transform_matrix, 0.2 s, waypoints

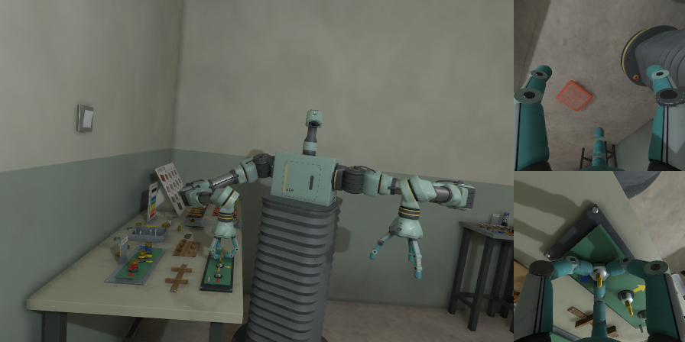R 391 -191 19, 0 -1 -100, 64 77 -1, 23, tips 0 -20 132, 17 10 132, -17 10 133. L 301 423 150, 0 0 -100, 7 -100 0, 142, tips 0 82 147, 71 -41 147, -71 -41 147. Base. Camera 1314 357 488, -90 -43 -11, -44 89 11
right matrix: -0.766 0.642 -0.003 0.391 0.642 0.766 -0.006 -0.191 -0.001 -0.006 -1.000 0.019; gripper: 0.023; thumb: 0.000 -0.020 0.132; index: 0.017 0.010 0.132; middle: -0.017 0.010 0.133
left matrix: 0.997 0.073 0.001 0.301 0.073 -0.997 -0.003 0.423 0.001 0.004 -1.000 0.150; gripper: 0.142; thumb: 0.000 0.082 0.147; index: 0.071 -0.041 0.147; middle: -0.071 -0.041 0.147
base: 0.000 0.000 0.000

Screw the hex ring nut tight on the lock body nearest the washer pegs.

right matrix: -0.770 0.638 -0.002 0.391 0.638 0.770 -0.005 -0.190 -0.002 -0.005 -1.000 0.019; gripper: 0.033; thumb: 0.000 -0.026 0.132; index: 0.022 0.013 0.132; middle: -0.022 0.013 0.133
base: 0.000 0.000 0.001
